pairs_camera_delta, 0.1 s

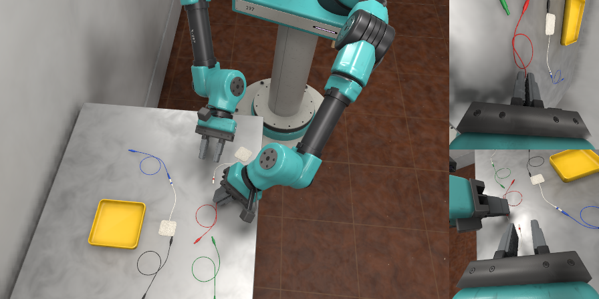R -39 17 1029, -23 97 -2, -96 -23 15, 27. L -11 119 1005, -71 46 53, -68 -64 -36, 4. Camera 940, 0 -54 -84

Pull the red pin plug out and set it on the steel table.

R: position x=-15 y=-35 z=+6 rotation rx=+2.0 ry=+0.8 rz=+0.2 | L: position x=-1 y=+2 z=+3 rotation rx=-4.9 ry=+2.5 rz=+0.6 grip=-3
